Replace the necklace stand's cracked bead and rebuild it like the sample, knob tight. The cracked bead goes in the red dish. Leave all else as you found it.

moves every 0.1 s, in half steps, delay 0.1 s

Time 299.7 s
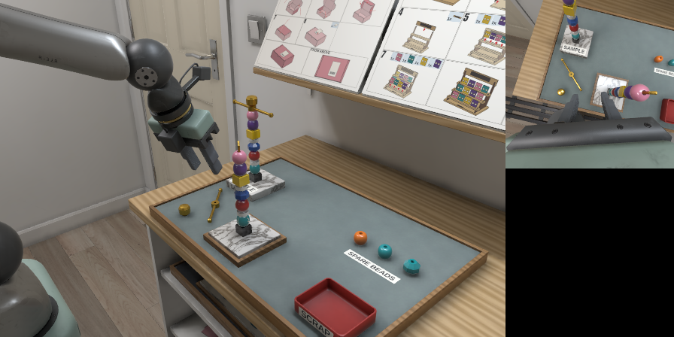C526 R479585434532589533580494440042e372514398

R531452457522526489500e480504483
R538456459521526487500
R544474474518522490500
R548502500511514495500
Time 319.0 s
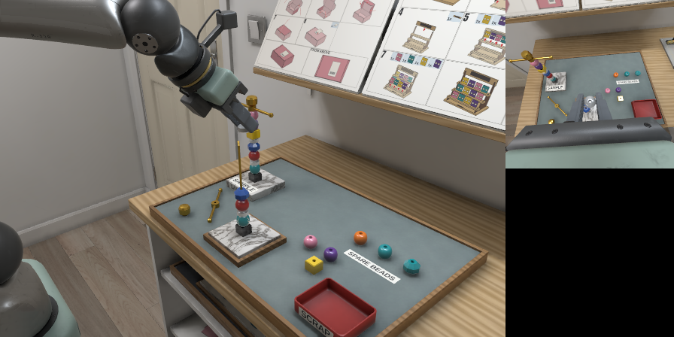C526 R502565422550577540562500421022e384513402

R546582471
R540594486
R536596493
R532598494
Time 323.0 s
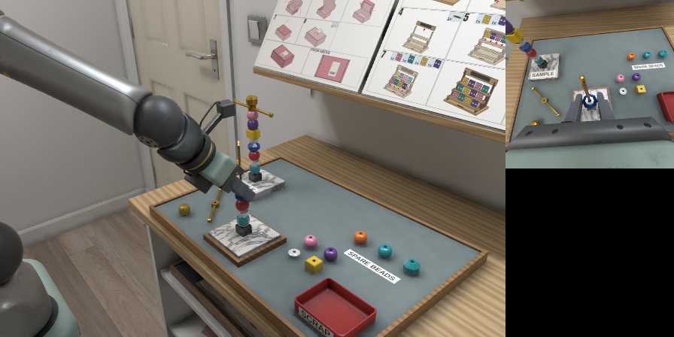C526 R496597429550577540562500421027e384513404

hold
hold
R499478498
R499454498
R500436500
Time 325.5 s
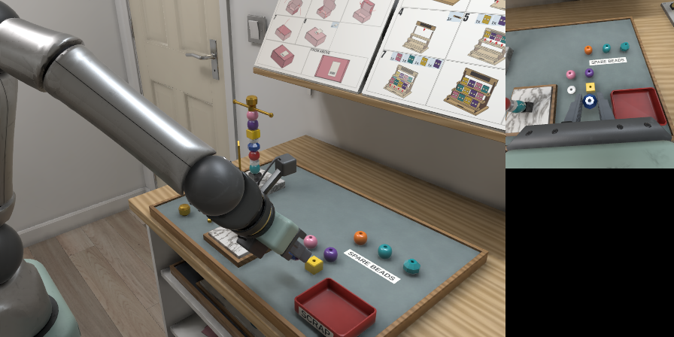C526 R518614399550577540562500421027e418520400

R500536500e519508488
R500516500
R500504500
hold
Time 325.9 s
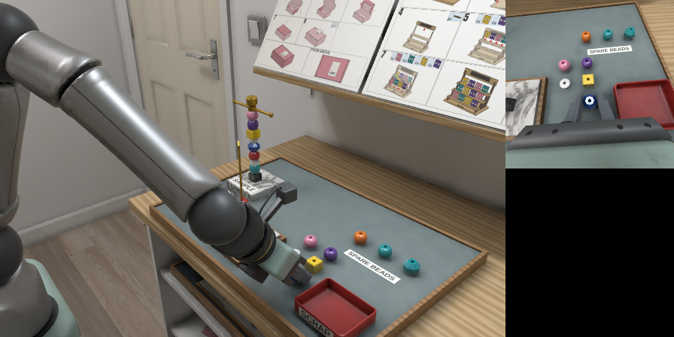C526 R518621399551577540562500421027e420520399

R500500500
R500500500500500500515
hold
hold
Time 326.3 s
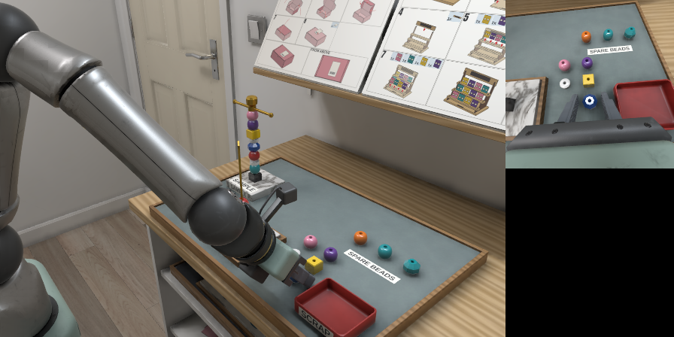C526 R518621399550577540562500421042e420520399

hold
R500496500
R495474497
R487448498
R467438510
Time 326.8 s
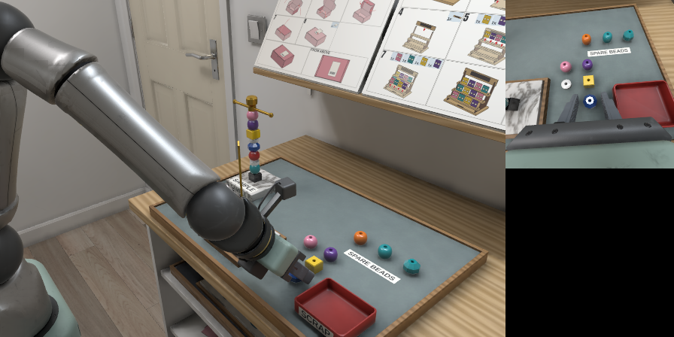C526 R517615399551577540562500421042e416519399

R447440527
R431448542
R426458552
R426464560
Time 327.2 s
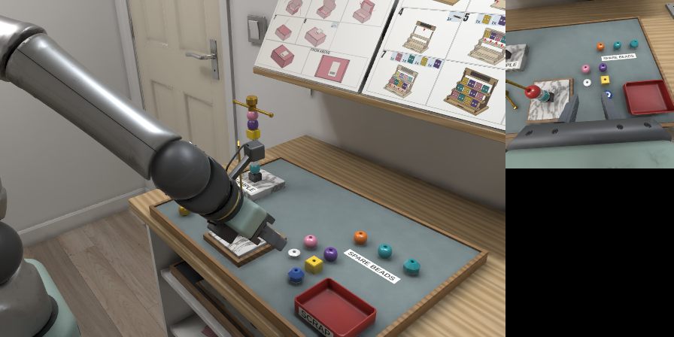C526 R503603407551577539562500421042e396514402

R432468565
R445476565
R462486562
R493508552
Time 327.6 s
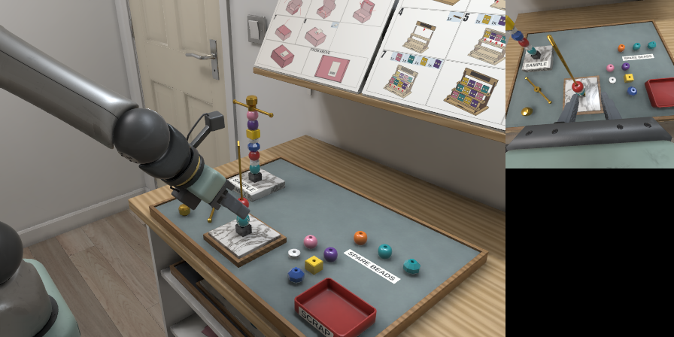C526 R491598421551577539562500421042e379513404

R521526542
R530528530
R523516520
R513508509
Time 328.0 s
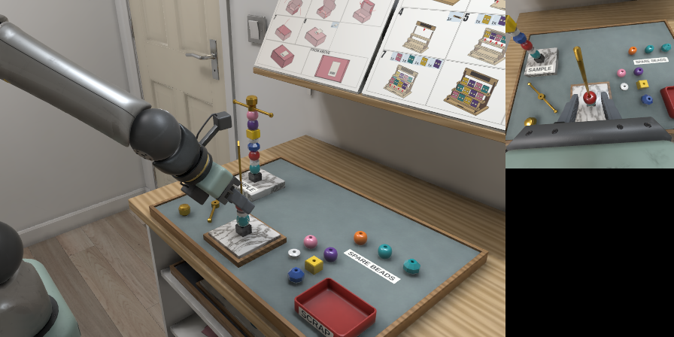C526 R495603428550577539562500421042e387513404

hold
hold
R500498500500500500460
R500500500500500500460
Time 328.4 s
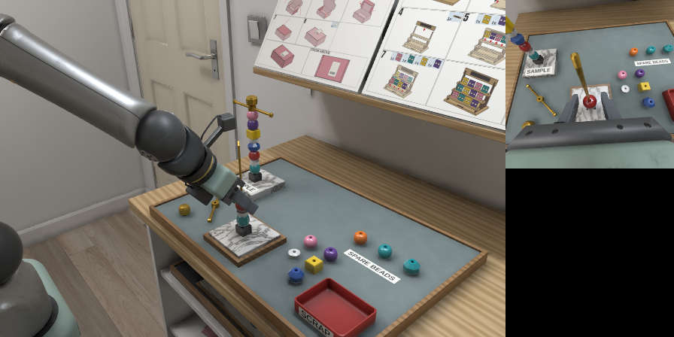C526 R496603428550577539562500421028e387513404

R500500500500500500472
hold
hold
hold
R500472500
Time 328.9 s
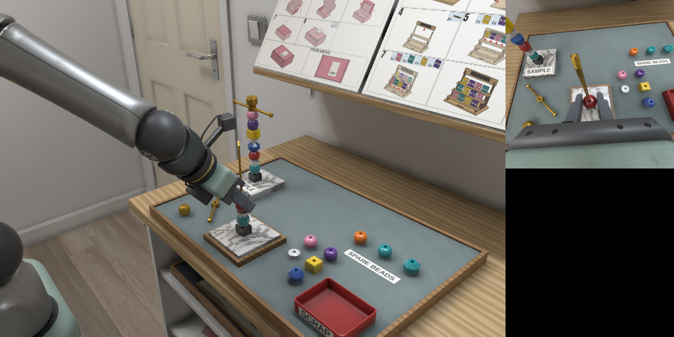C526 R496603428550577539562500421026e387513404

R500442500
R498422499
R500416500
R500410500
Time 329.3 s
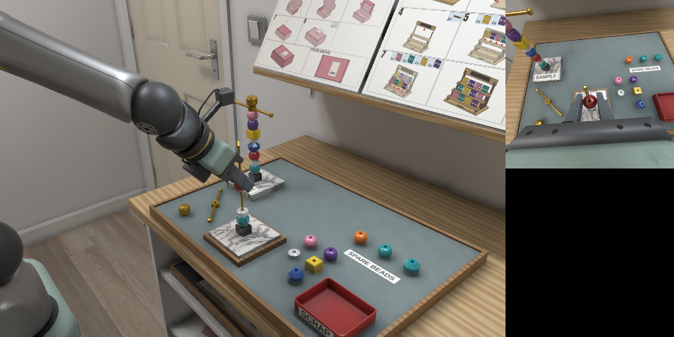C526 R496587429551577539562500421026e380513404

R500410500
R500410500
R501414498
R507432488
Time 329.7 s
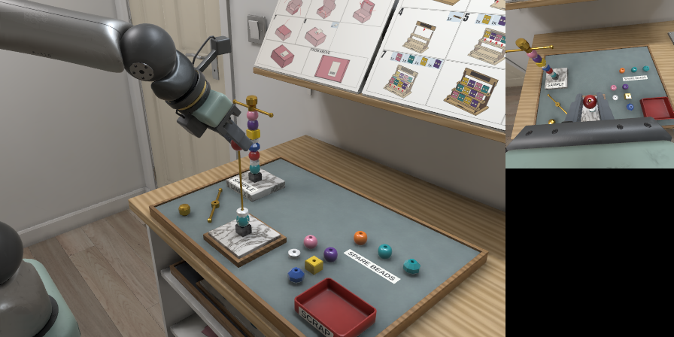C526 R496568428550577539562500421026e376513404

R518458476
R535498456
R545536442
R540564446
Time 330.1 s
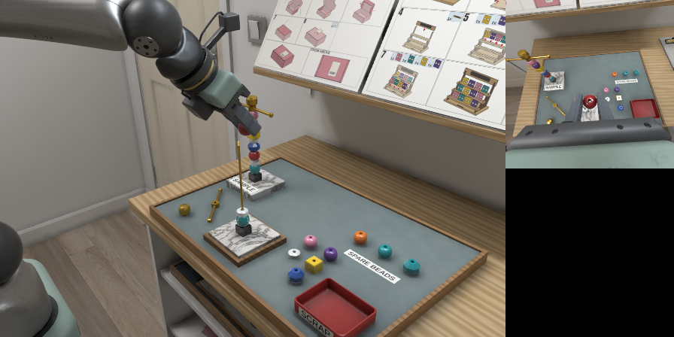C526 R503566419550577540562500421026e383513404

R529582458
R522594470
R518598478
R513598481
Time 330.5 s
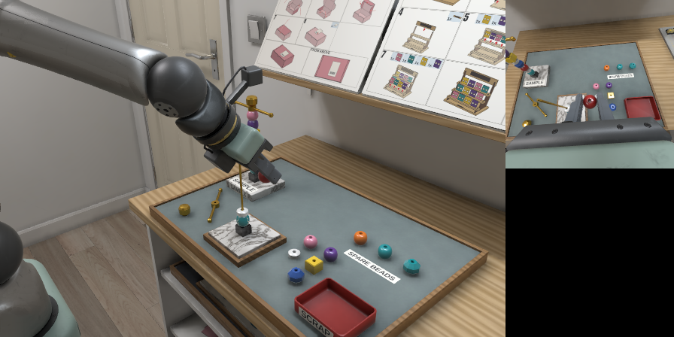C526 R508586412550577540562500421026e393514403

R512598484
R510600486
R507598489
R505586494
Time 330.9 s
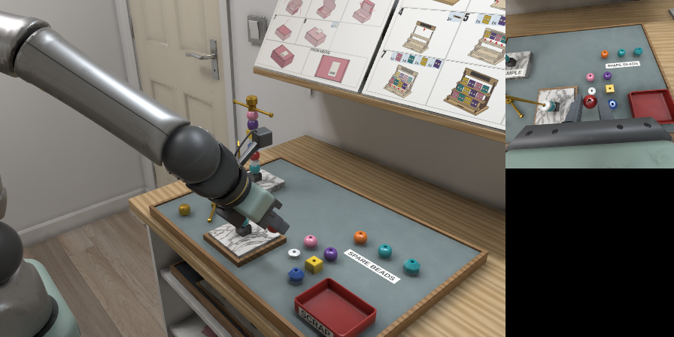C526 R510608409550577540562500421026e405516403

R501572498e540512488
R500552500
R499532498
R498516501
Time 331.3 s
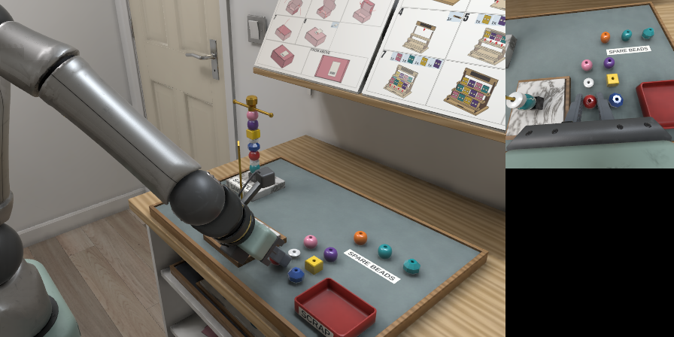C526 R511620409550577539562500421026e412518401

hold
hold
R501500502500500500516
hold
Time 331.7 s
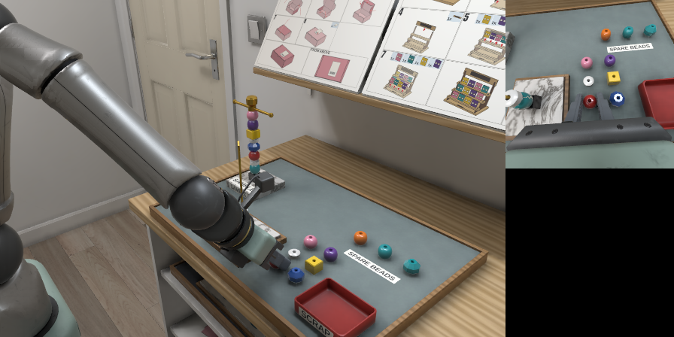C526 R510621409551577539562500421027e413518401

hold
hold
R499496498
R495472497
R488448495
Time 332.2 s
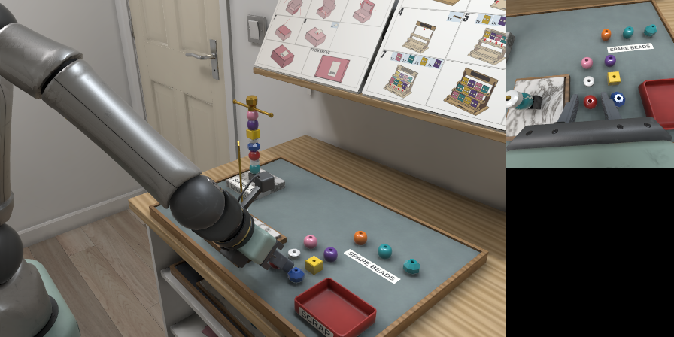C526 R510620409550577539562500421042e411517401

R469436501
R449436509
R432442529
R429456547
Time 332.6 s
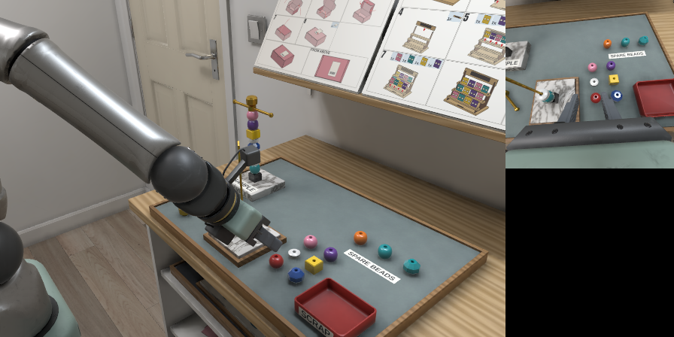C526 R502606410551577539561500421042e393514403

R438472559
R460486560
R492508555
R519526542
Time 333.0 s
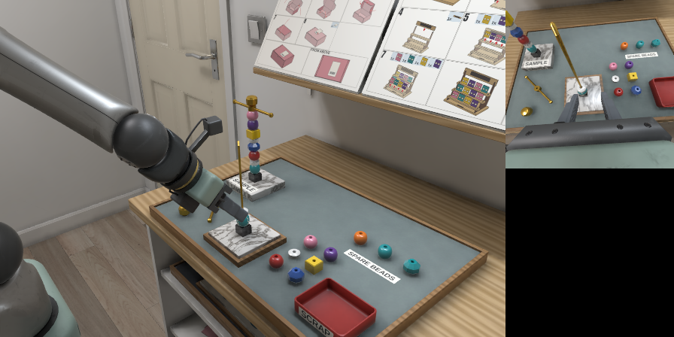C526 R490601422551577539561499421042e381513404

R530528529
R525518520
R512508511
hold
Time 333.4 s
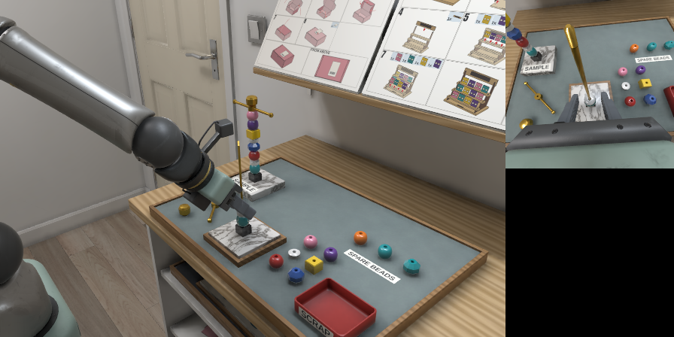C526 R496606428550577539562500421042e389513405

hold
R502500499500500500460
R502500499500500500460
R500500500500500500469
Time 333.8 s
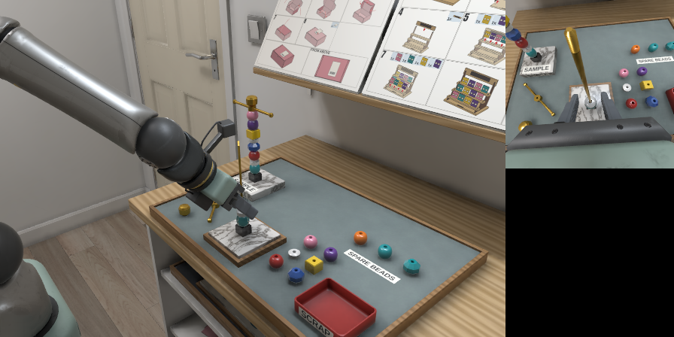C526 R496606429551577539562500421022e389513405

hold
hold
hold
R500470500
R500436500
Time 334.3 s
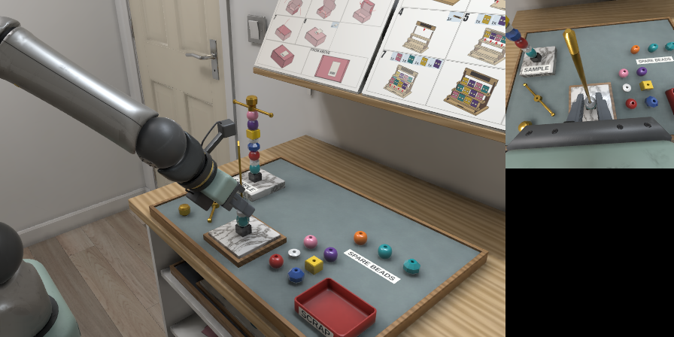C526 R496603429551577539562500421022e387513405

R498416499
R500410500
R500404500
R500404500
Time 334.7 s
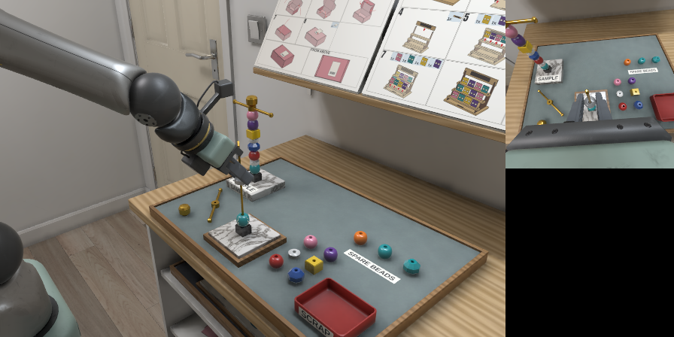C526 R496584429551577539562500421022e379513405

R500404500
R499408498
R499428484
R501454462
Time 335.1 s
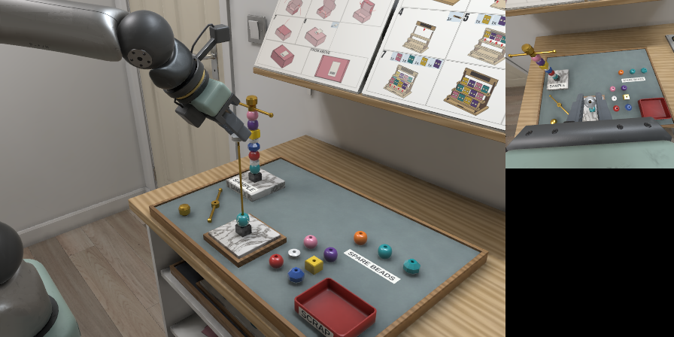C526 R496564427550577539562500421022e376514405

R505494436
R506528419
R508560424
R512580442
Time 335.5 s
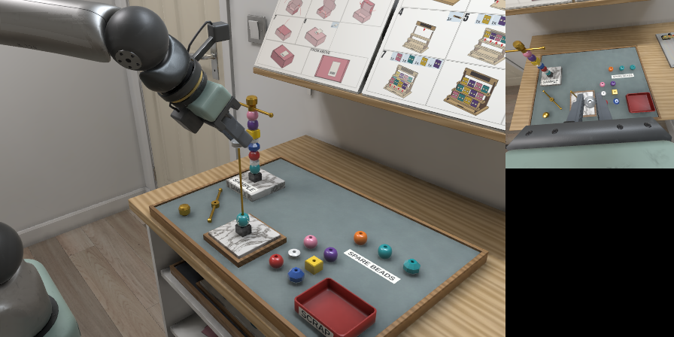C526 R497569412550577540562500421022e379513404

R515592460
R515600473
R515602481
R514602483
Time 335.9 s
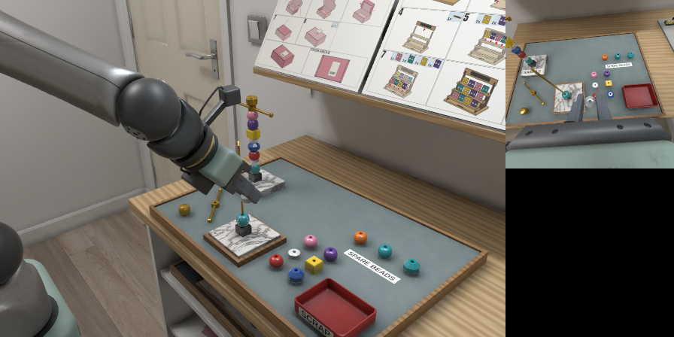C526 R500591405551577540562500421022e389513403

R510602486
R507600489
R505590494
R501574498
